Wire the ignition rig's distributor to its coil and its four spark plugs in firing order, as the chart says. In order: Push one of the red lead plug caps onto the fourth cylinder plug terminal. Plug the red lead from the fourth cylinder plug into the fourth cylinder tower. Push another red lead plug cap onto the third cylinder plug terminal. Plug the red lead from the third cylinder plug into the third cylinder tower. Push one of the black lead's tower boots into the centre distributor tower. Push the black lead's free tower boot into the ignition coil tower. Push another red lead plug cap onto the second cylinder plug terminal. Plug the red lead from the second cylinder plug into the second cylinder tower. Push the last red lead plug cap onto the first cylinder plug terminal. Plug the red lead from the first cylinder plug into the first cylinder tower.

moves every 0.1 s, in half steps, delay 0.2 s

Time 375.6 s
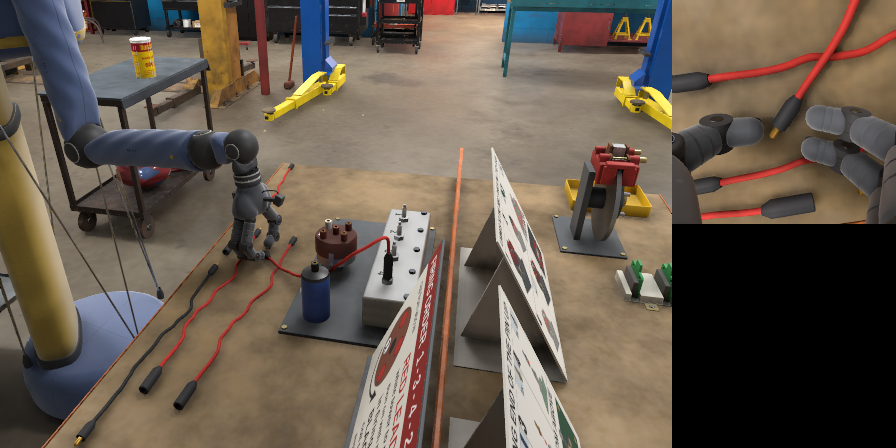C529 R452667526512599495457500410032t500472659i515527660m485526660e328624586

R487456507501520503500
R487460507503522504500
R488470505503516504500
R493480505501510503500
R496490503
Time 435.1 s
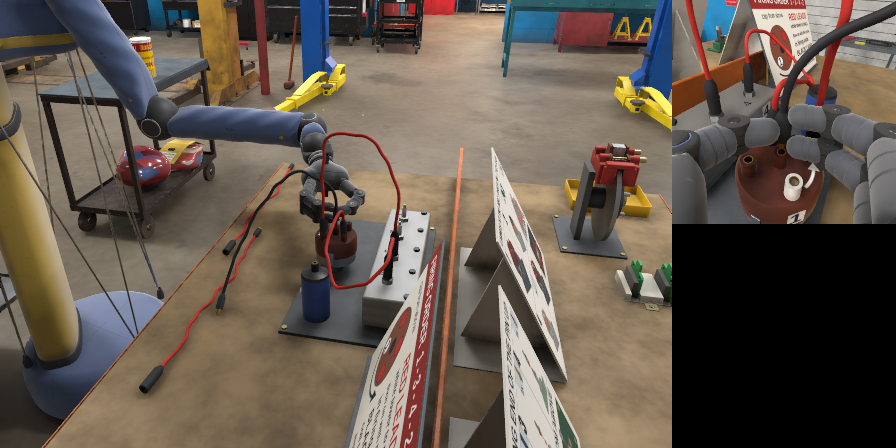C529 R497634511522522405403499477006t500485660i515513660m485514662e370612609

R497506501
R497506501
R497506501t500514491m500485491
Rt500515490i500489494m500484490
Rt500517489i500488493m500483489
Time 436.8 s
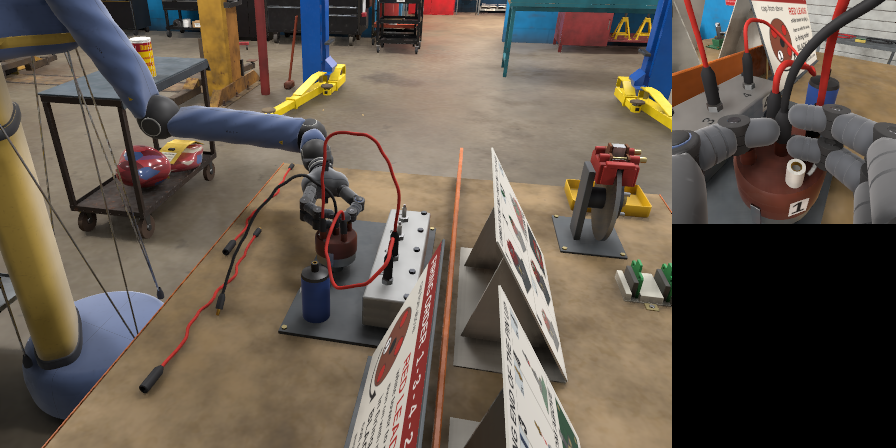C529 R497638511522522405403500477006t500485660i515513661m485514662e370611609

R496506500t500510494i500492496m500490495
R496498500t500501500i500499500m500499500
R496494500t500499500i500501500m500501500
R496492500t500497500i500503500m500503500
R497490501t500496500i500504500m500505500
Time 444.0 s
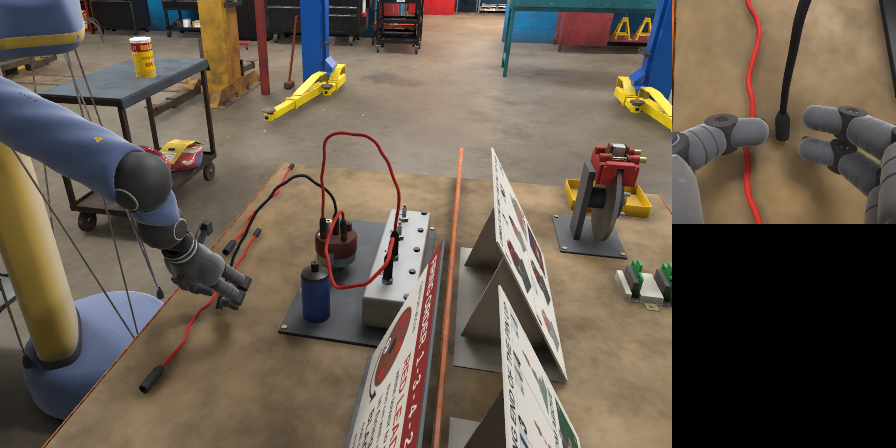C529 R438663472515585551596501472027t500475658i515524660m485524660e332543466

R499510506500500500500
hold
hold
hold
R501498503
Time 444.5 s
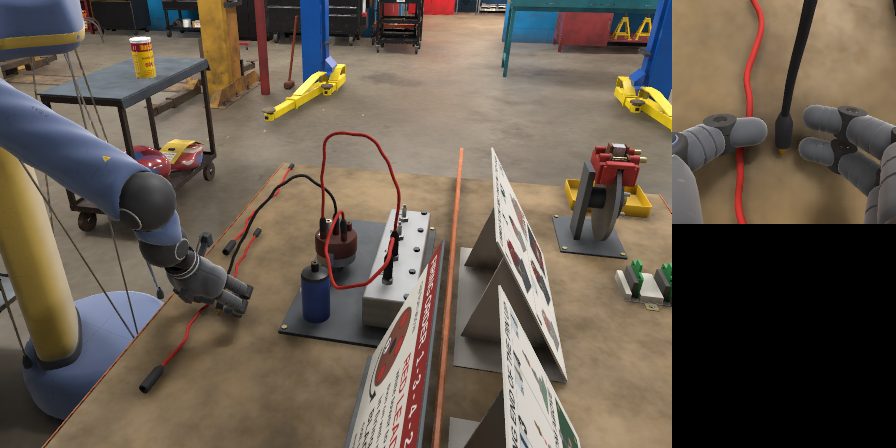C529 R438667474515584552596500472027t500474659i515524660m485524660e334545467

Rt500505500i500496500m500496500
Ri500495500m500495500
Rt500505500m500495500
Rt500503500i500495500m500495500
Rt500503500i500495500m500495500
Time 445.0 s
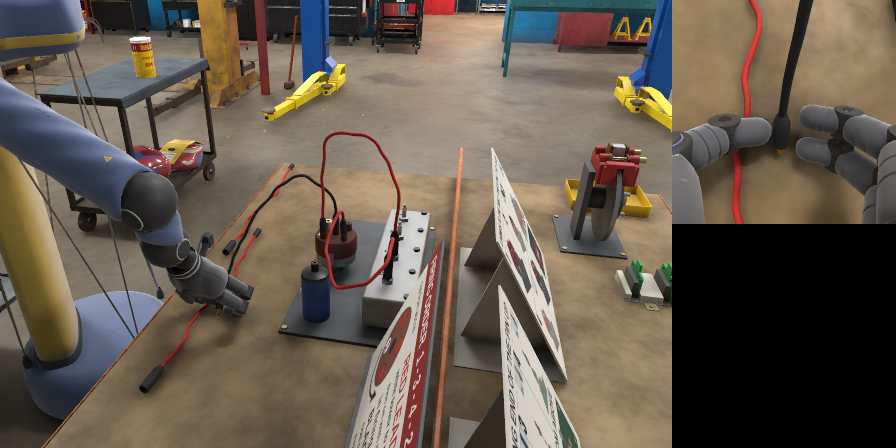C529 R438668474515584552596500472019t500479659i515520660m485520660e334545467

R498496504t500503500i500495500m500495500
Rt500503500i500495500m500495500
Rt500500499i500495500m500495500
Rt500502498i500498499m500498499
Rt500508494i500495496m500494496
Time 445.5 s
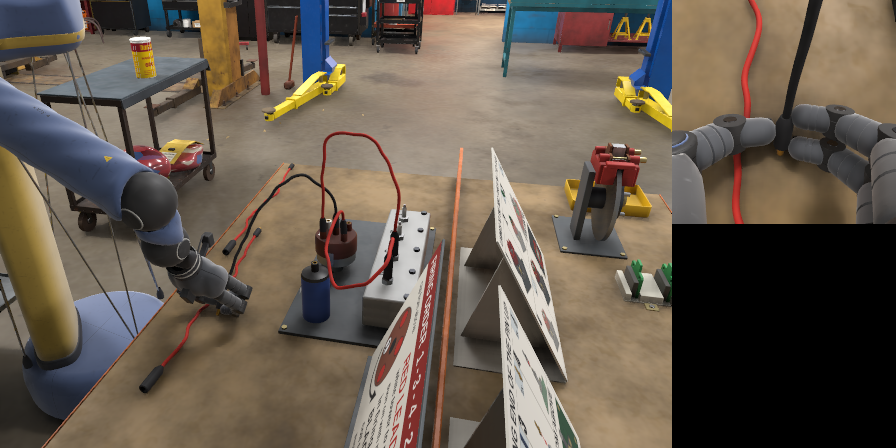C529 R439668474515584552596500472010t500481659i515514660m485514660e334545467

Rt500515491i500491494m500490494
Rt500517490i500488493m500487493
Ri500488494
Rt500515492
R496492503
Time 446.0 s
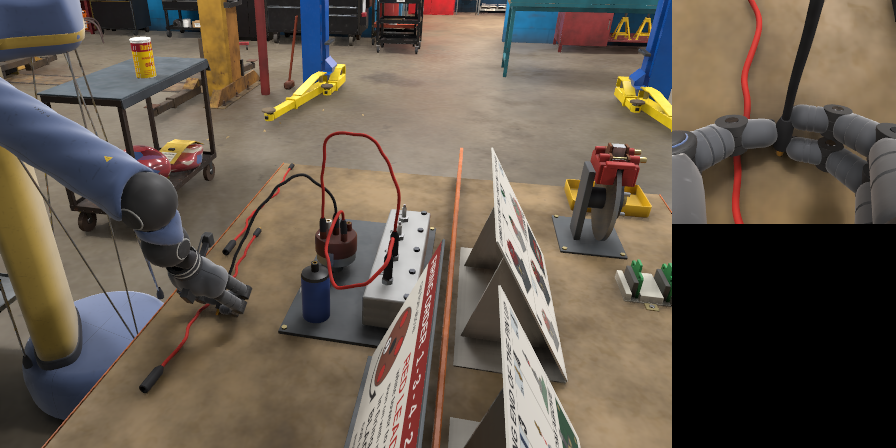C529 R439668474515584552596500472007t500484657i515513659m485513659e334545467

R496488503
R497476501501502498500
R500460500505506496500
R500442496509514491500
R504426493517524484500
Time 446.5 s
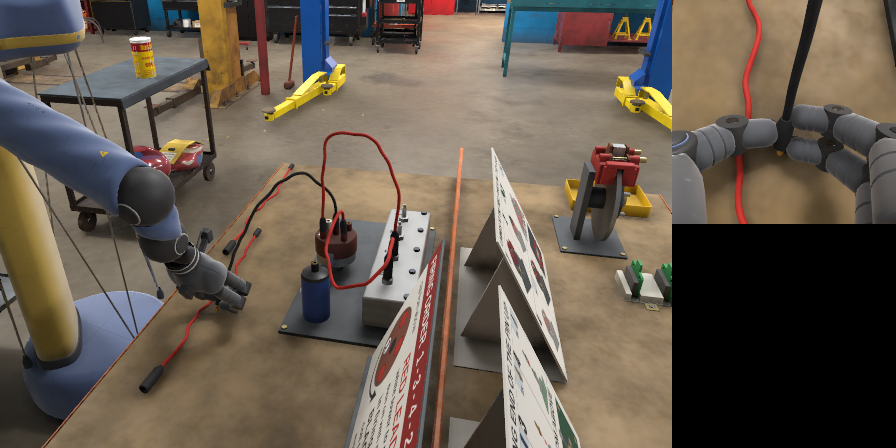C529 R439663473517583553595499470007t500484658i515513659m485513659e331544466

R508416486522532480500
R517410477527538476500
R525414470528540474500
R533418463529542472500
R540422463529542472500
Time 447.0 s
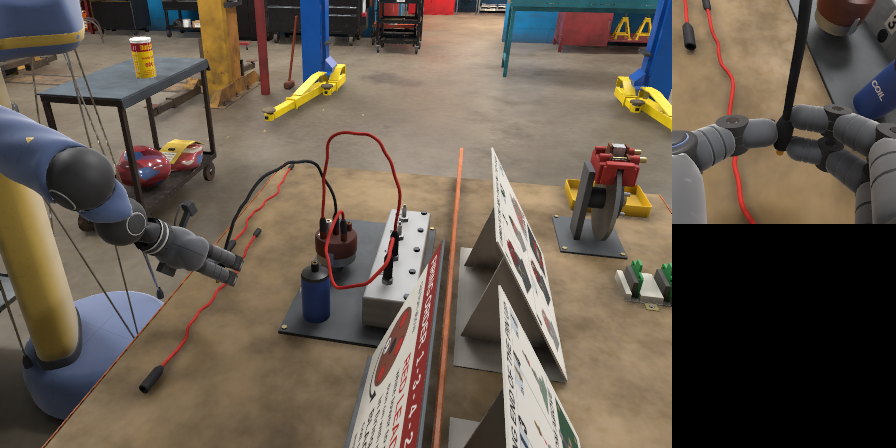C529 R444640468548566558581492442007t500484658i515513659m485513659e309553470

R545428463529542472500
R554440472529544472500
R564458491529542472500
R578480510525538475500
R595498526521534477500
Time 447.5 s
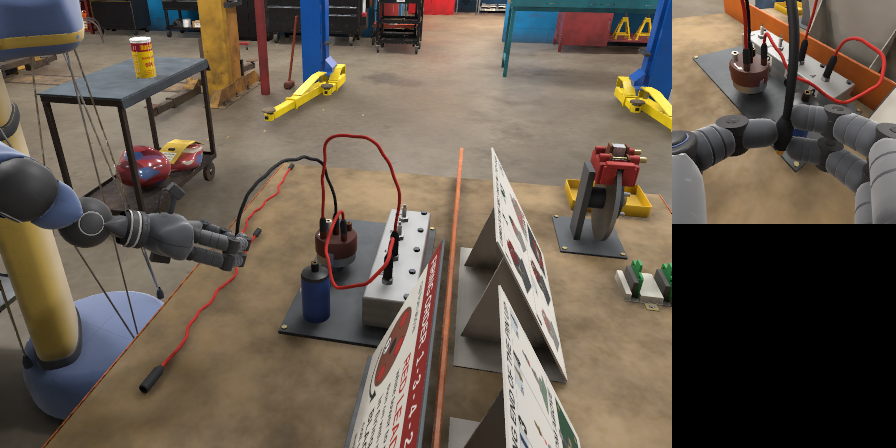C529 R459622459581537546551494414007t500484658i515513659m485513659e300576486

R602510534516526483500
R594516537507514490500
R577518530503508495500
R557518521
R536514517500502500500
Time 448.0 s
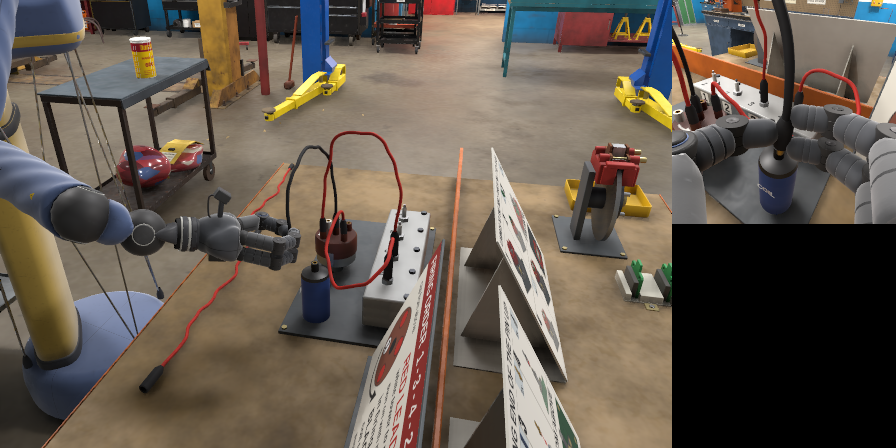C529 R483624466592521533534500406007t500484658i515513659m485513659e314593502

R518508512
R508504506
hold
hold
hold
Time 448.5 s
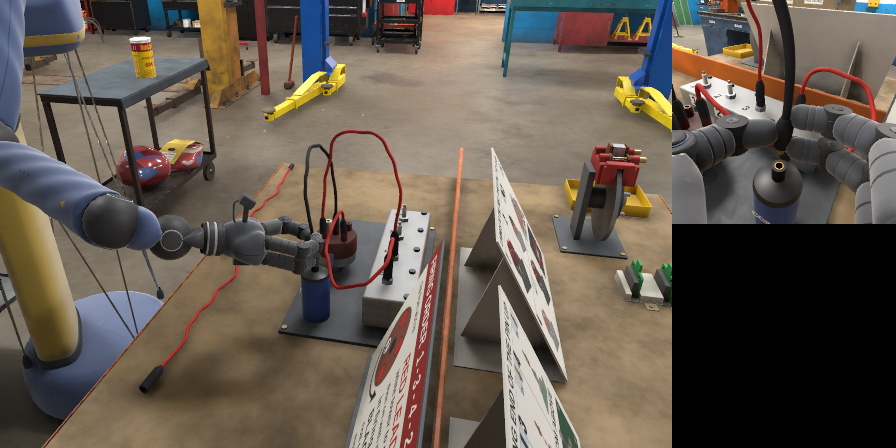C529 R489627469592521532533500406007t500484658i515513659m485513659e320594504

R497498501
R495502502496500503500
R495504502494500503500
R493506501495500502500
R492506502495500502500
R496506503
R503504504
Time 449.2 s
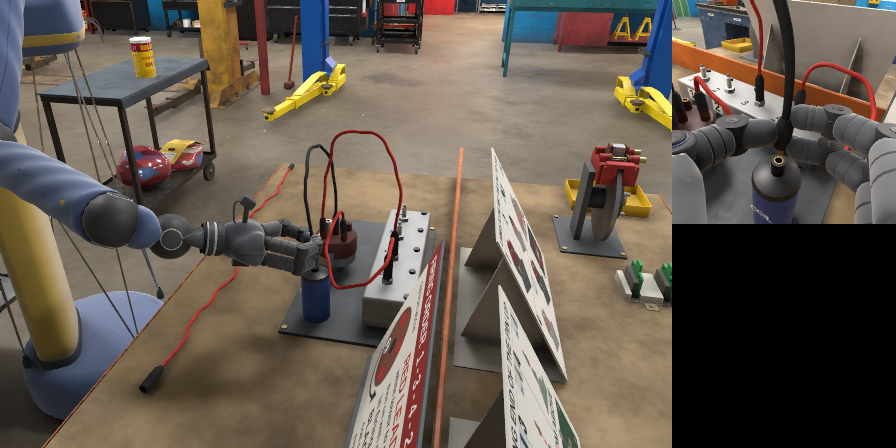C529 R488629468592524532533497406007t500484658i515513659m485513659e318593503

R504506505
R504506505
R504506505
R504504502
R497504501
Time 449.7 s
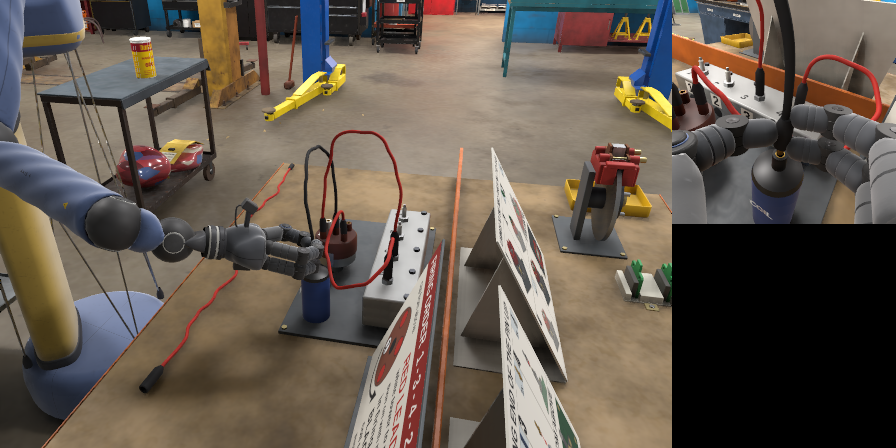C529 R489632469592524531533496406007t500484658i515513659m485513659e320593504

hold
hold
hold
hold
R498504504
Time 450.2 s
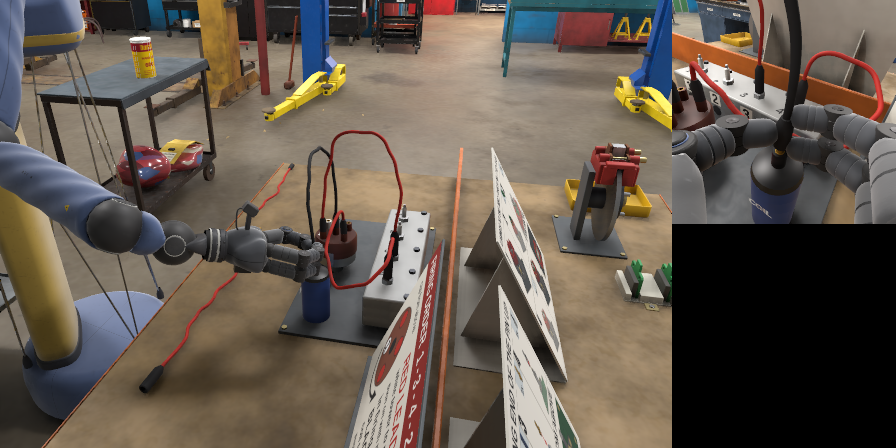C529 R489633469592525531533496406007t500484658i515513659m485513659e320593504

R500510504499500502500
R500514504
R498516504
R498518504
R500518504500500500500
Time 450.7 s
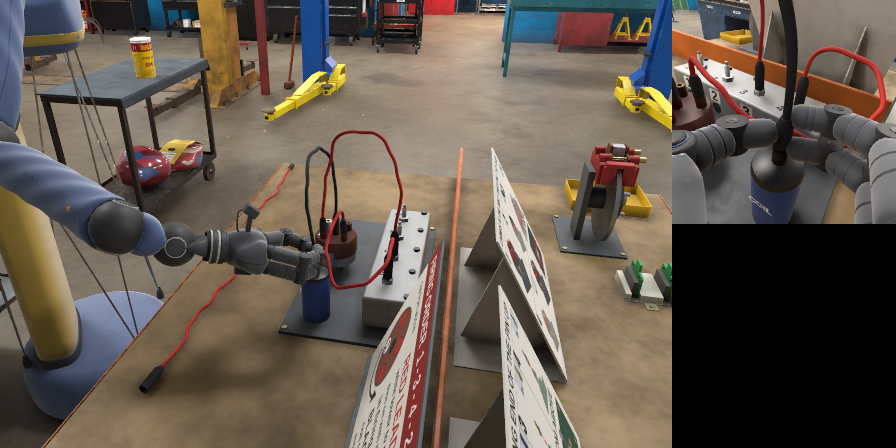C529 R489634469592525531533496406006t500484658i515513659m485513659e320593504

R500514504
R498514504
hold
hold
R498504504t500513493i500489495m500489495
R498498504t500504497i500498498m500498498
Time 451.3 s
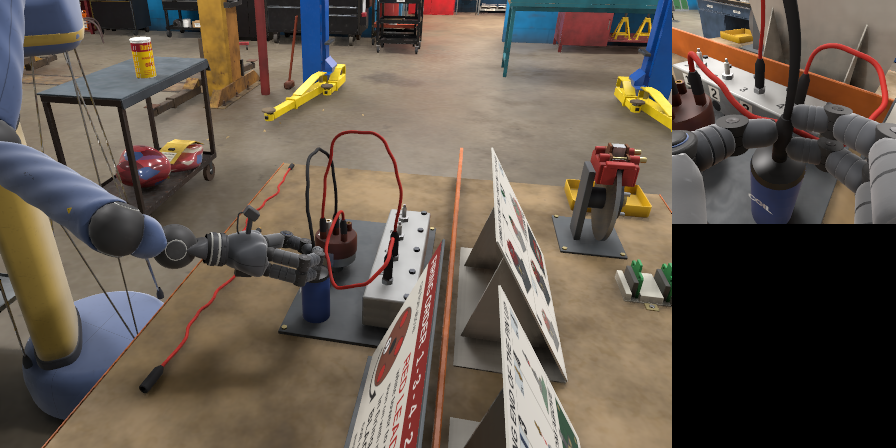C529 R489635469592525531533495406006t500484657i515513659m485513659e321593503

R498496504t500494501i500508500m500508500
R498494504t500490502i500511501m500511501
R498490504t500489502i500511501m500512501
R498486504t500493501m500507501
R498486504t500498499i500502500m500502500
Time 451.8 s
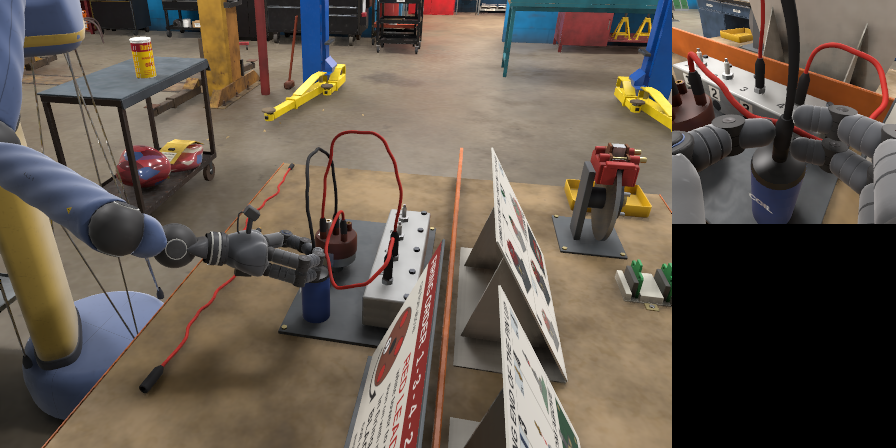C529 R489635469592526531533496406021t500477659i515521659m485521660e320594504

R499488502t500501499
Ri500499500
hold
hold
R489492499
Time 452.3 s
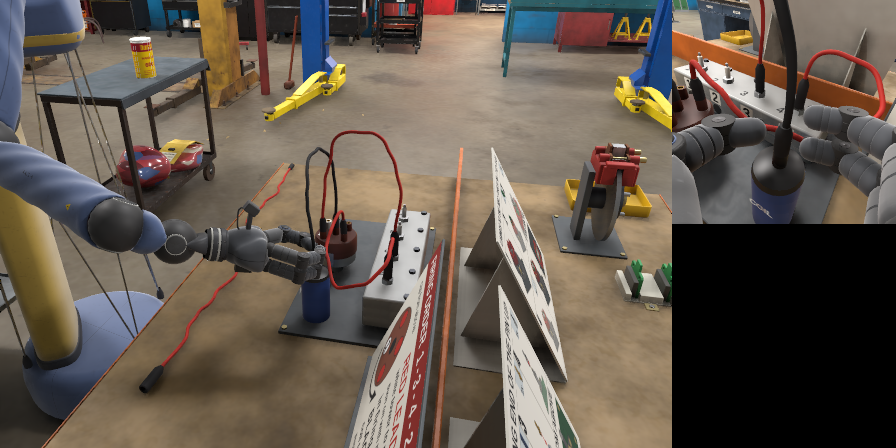C529 R490633469592525531533496406028t500474658i515525660m485525660e320593504

R480488496
R466486491
R457482488t500498500i500502500m500502500
R449476486493498501500e459484483
R441474482485498503500e450476475
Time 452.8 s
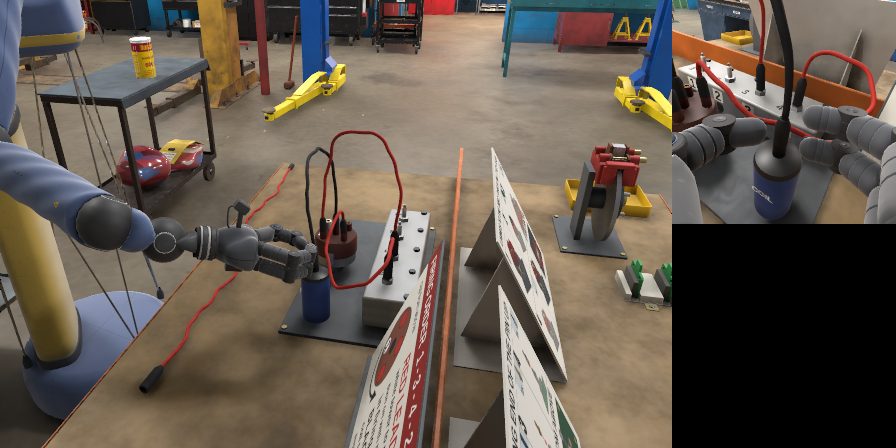C529 R483631467592525531533496406028t500474658i515525660m485525660e314593503

R440472481473496504500e444470470
R441470479462496507500
R438468480455496512500
R438470480450498516500
R437478478449500518500
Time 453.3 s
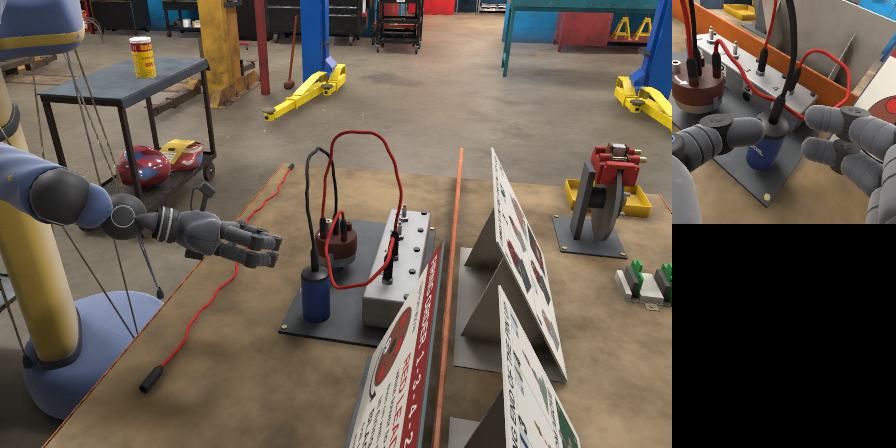C529 R467624461589540524537471412032t500472658i515526660m485527660e295585496

R440486472450502521500
R444502465453504525500
R447516460455506528500
R448528454460506533500
R450534450463506539500
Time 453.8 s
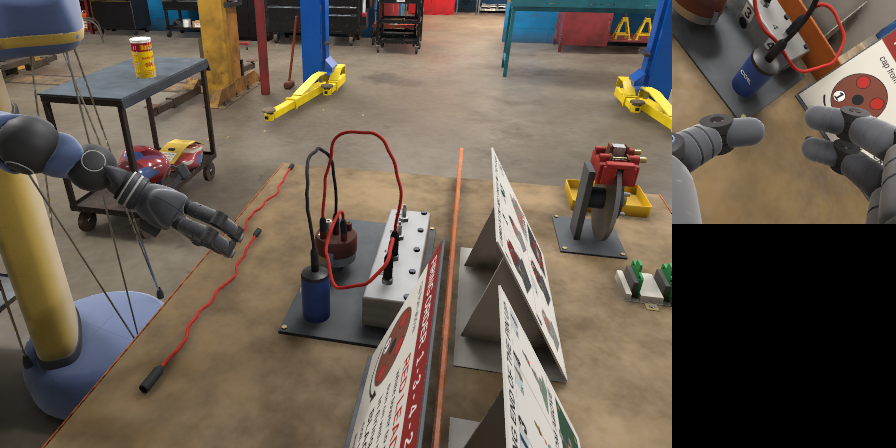C529 R450624451578563498545443431032t500472658i515526660m485527660e279572487

R451534451467504544500
R451534451473500547500
R453536452477496551500e568450450
R457534454481494553500e586460458
R460532456485490553500
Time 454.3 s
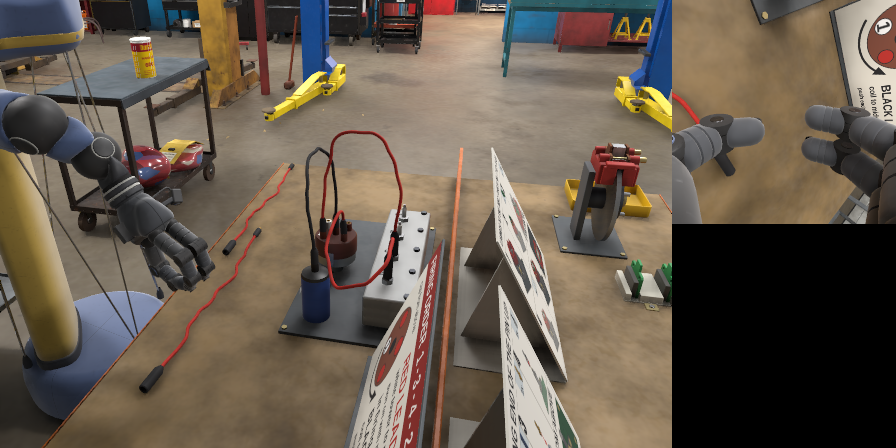C529 R435635436548585476568447448032t500472658i515526660m485527660e284556475

R462530457487484554500
R463528460489482553500
R464526462490480552500
R468530467491480545500
R472532471493482539500
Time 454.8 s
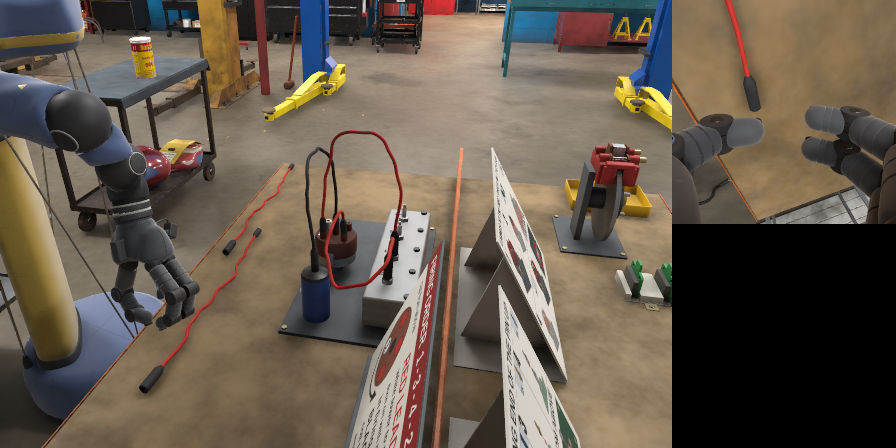C529 R423644424509594469592480467032t500472658i515526660m485527660e307540463

R479534480496486528500
R488532489498492517500
R495528497
R499518502
hold
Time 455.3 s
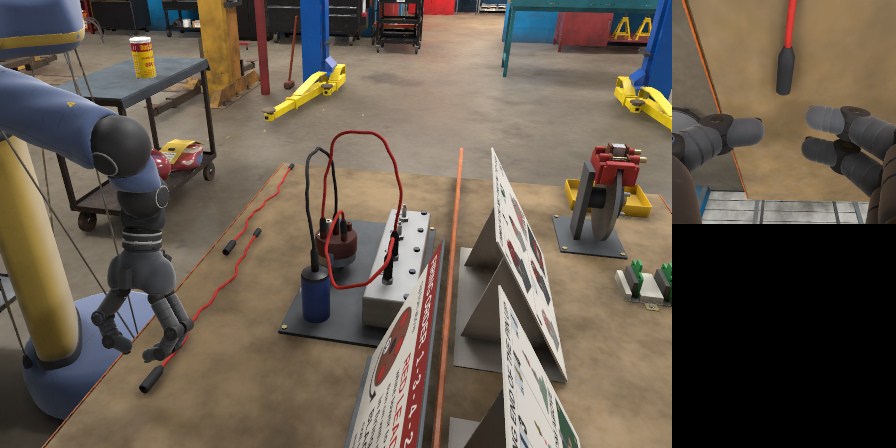C529 R418654418493593465598500478032t500472658i515526660m485527660e322535462

hold
hold
hold
R499506506
R501516512502502501500
R502526517
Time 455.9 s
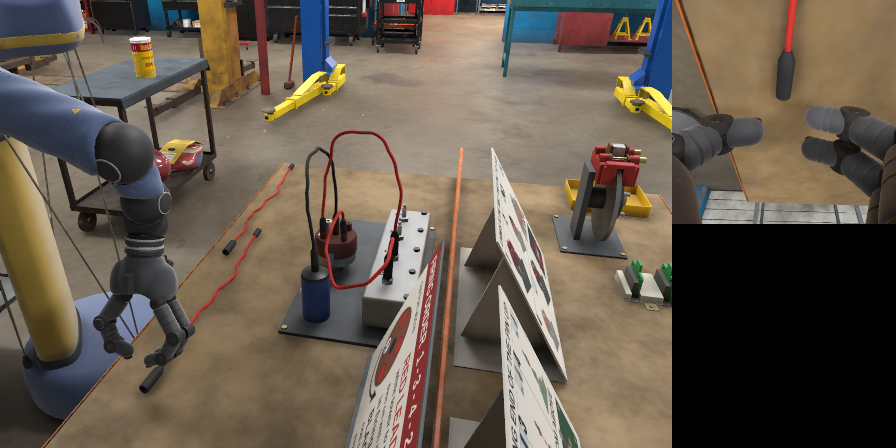C529 R418655418493593465598499478032t500472658i515526660m485527660e322536462

R505534521500504500500
R504538518500504500500
R504532514
R500528509
R497520505
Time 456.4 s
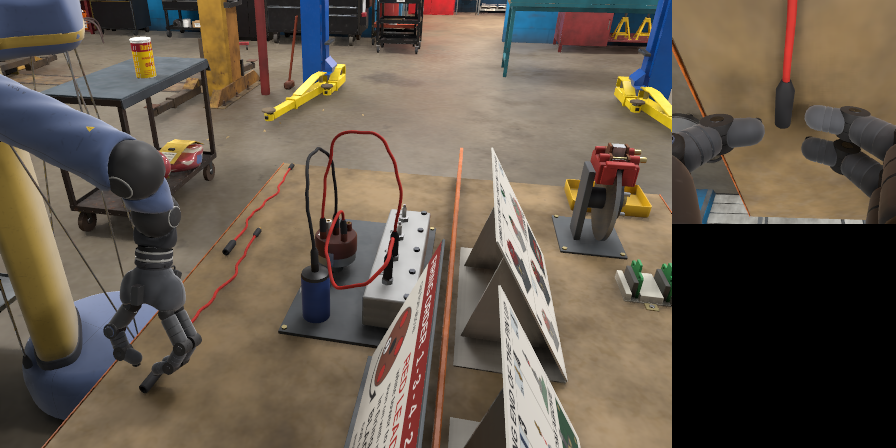C529 R419665422491593466597500475032t500472658i515526660m485527660e326542465

R496514503
R499506502
R499502502
hold
Ri500501501
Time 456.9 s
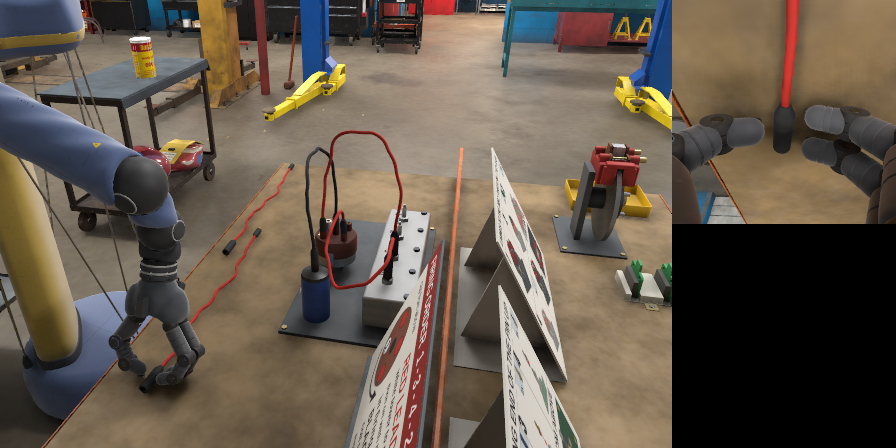C529 R419670423491594466597500475032t500472658i515526659m485527660e327544466

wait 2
Ri500501502
Rt500504500i500497501m500496500
Rt500505500i500496501m500495500
Rm500495500
Rt500503500i500496500m500495500
Rt500502500i500496501m500495500
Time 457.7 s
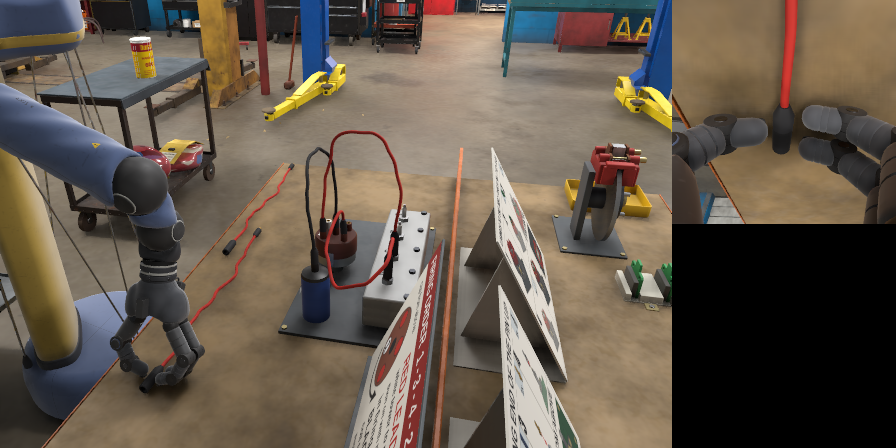C529 R419670423491594466597500475024t500476658i515523659m485523660e326544466

Rt500503500i500496501m500495500
Rt500503500i500496501m500495500
Rt500504500i500496501m500495500
Rt500504500i500496501m500495500
Rt500504500i500496501m500495500
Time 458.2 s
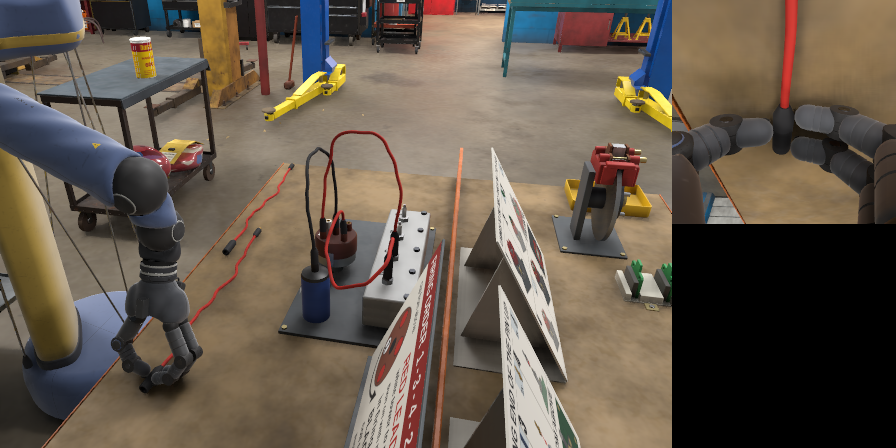C529 R419670423491594466597500475014t500480658i515517659m485515660e326544466

R496500503t500501499i500499500m500498499
Rt500507495i500494497m500493496
Rt500513491i500490494m500488492
R497500501t500515491i500488494m500487492
Rt500516491i500488494m500485492
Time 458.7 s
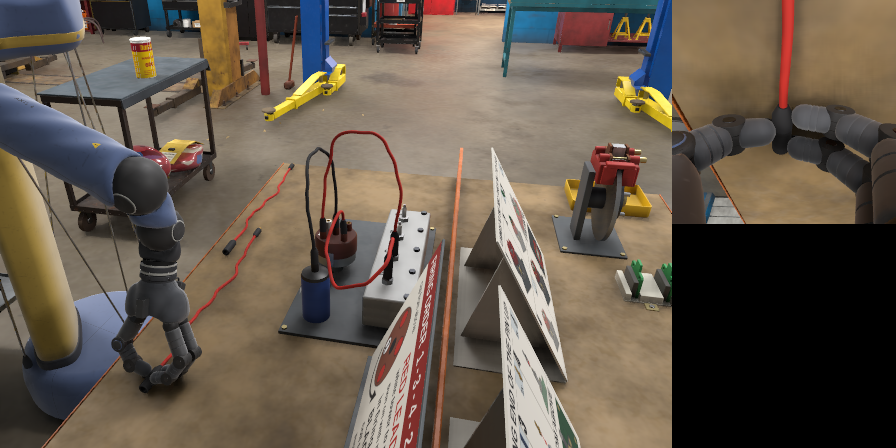C529 R419670423491594466597500475011t500481658i515515659m485514660e326544466

hold
hold
R500492504
R501488512
R504484527t500515491i500490496m500486493
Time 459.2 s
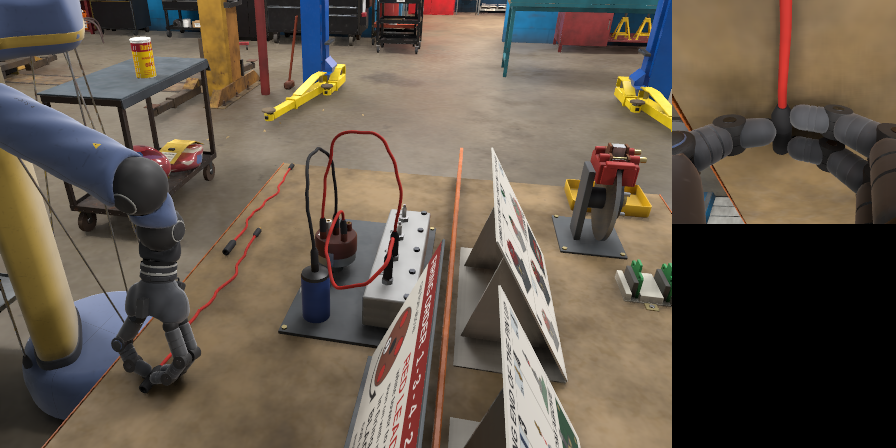C529 R419670423491594466597500475010t500482659i515514659m485514660e326544466

R505484541t500512493i500493497m500489494
R510486562
R515488578502502501500
R518492589t500513492i500492496m500488494e534502505
R518498594t500514491i500491495m500487493e557466492
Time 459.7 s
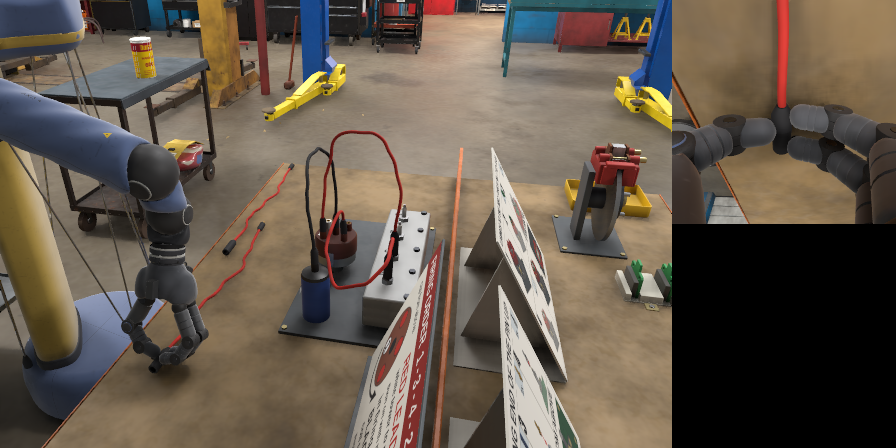C529 R422667437491594466597500475010t500482659i515514659m485514660e327546467

R521498595500500500500t500516490i500490494m500486492e574440485
R519496596i500489494m500485491e573448491
R518496598m500485492e576454498
R518496598e582456503
R519496596e581466510
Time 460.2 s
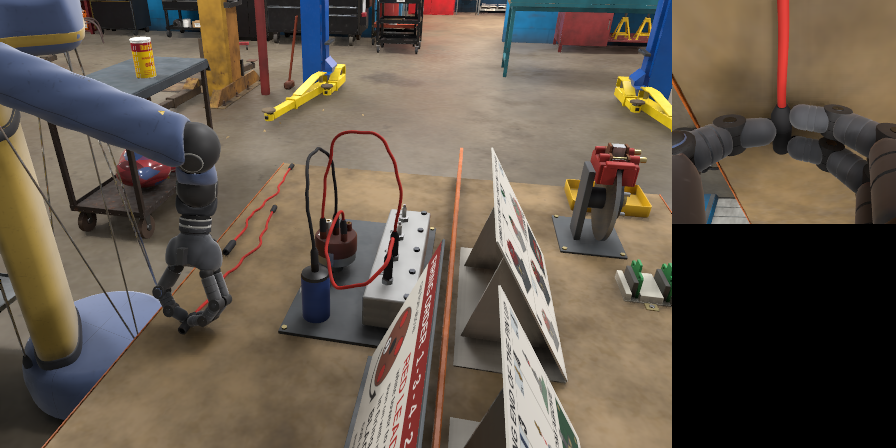C529 R427667462491593465597500475010t500482659i515513659m485514660e343533464

R519494596504500500500e569482515
R518488589506504497500e543492512
R519482583510508490500e514506508
R518474569514512483500e475512496
R518466555516518475500i500491495m500486492e450508487
